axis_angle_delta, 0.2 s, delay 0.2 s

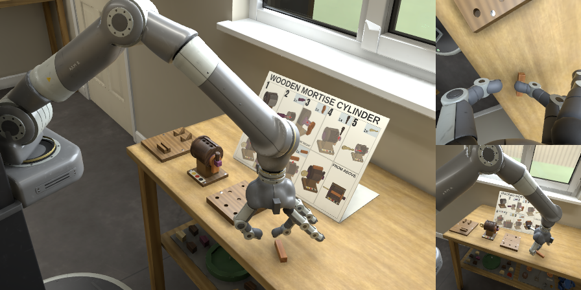R 329 -571 841, 0 0 -100, 75 -67 0, 22, tips 0 -24 158, 30 124 157, 0 21 160, -30 122 159. Camera -364 -1014 1597, 64 56 -52, 66 -75 0

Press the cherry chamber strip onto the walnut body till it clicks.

position: 1.0 -3.8 -1.5; rotation: 0.02 0.00 1.00 0.5; gripper: 2.2; thumb: 0.0 0.0 0.0; index: 0.0 0.0 0.0; middle: 0.0 0.0 0.0; ring: 0.0 0.3 -0.3
